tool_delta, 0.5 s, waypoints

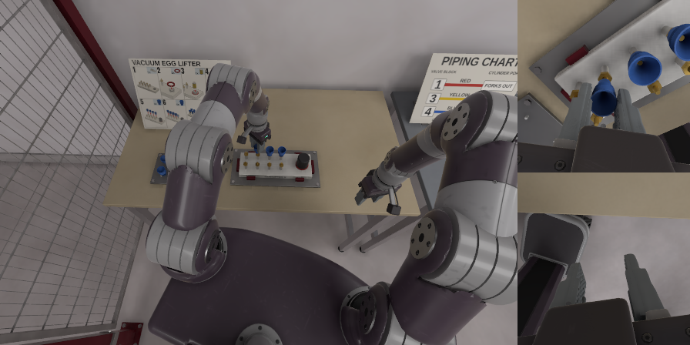R 347 720 311, 0 100 0, 98 0 19, 44. L -6 774 557, 0 100 -1, 68 -1 -73, 27. Base. Camera 893, 0 87 49, 100 0 0

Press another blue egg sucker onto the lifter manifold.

R500500500500499501500 L500500511500500500499 B500500500
